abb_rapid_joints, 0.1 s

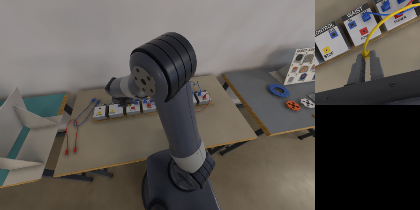R joints -38 31 95 -21 43 61, 459 241 200, 32 -6 -95, -17 -99 1, 12. Torso joints 574. Base. Head -10 54. Camera 13 142 770, 58 -10 -81, -18 -98 0
MoveAbsJ [-37.7,31.1,95.5,-20.9,42.8,61.3], vmax, fine, tool0;
g_MoveTo 11.8;
Set_torso [573.7];
Set_base [0.0,0.0,0.0];
Set_head [-10.1,54.0];

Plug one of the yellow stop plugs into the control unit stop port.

MoveAbsJ [-43.2,36.1,90.1,-30.6,40.9,70.4], vmax, fine, tool0;
g_MoveTo 0.0;
Set_base [-0.2,-0.1,0.0];
Set_head [-10.0,54.1];
